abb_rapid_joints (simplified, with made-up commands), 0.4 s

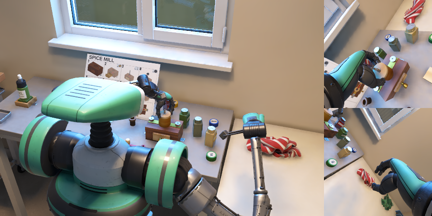R joints -22 56 52 133 63 -65 -6, 430 -420 252, 41 -20 -89, 89 29 35, 33, tips 15 23 124, 24 71 125, 6 71 125, -10 40 66, -21 39 60. L joints 92 23 -87 80 69 -58 32, 602 -18 144, 0 -1 -100, -87 50 0, 51, tips 15 -13 124, 24 -79 125, 7 -80 125, -10 -42 56, -22 -42 51. Torso joints 281. Base. Camera -641 -399 1064, 79 25 -57, 30 -95 0
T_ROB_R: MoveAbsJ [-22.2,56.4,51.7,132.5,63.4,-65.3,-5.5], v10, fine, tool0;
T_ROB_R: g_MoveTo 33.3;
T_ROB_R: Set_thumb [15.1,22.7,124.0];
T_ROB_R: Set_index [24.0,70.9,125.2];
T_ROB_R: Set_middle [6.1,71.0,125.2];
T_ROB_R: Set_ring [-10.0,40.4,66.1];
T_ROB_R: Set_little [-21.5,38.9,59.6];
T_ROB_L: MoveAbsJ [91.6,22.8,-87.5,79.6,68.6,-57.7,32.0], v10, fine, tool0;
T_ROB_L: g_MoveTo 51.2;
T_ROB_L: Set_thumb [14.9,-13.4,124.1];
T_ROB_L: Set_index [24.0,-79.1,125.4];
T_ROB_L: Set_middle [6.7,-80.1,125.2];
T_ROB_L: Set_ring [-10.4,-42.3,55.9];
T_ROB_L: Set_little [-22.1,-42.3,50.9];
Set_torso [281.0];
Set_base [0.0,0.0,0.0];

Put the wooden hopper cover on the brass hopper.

T_ROB_R: g_MoveTo 33.5;
T_ROB_R: Set_thumb [15.2,22.8,124.0];
T_ROB_R: Set_index [24.0,71.6,125.2];
T_ROB_R: Set_middle [6.2,70.9,125.1];
T_ROB_R: Set_ring [-10.1,40.4,66.2];
T_ROB_R: Set_little [-21.2,38.8,59.7];
T_ROB_L: MoveAbsJ [91.6,22.8,-87.4,79.5,68.7,-57.8,31.9], v10, fine, tool0;
T_ROB_L: g_MoveTo 49.3;
T_ROB_L: Set_thumb [14.8,-12.3,124.1];
T_ROB_L: Set_index [23.9,-80.2,125.3];
T_ROB_L: Set_middle [6.5,-81.1,125.2];
T_ROB_L: Set_ring [-10.4,-41.4,55.9];
T_ROB_L: Set_little [-21.6,-41.8,51.1];
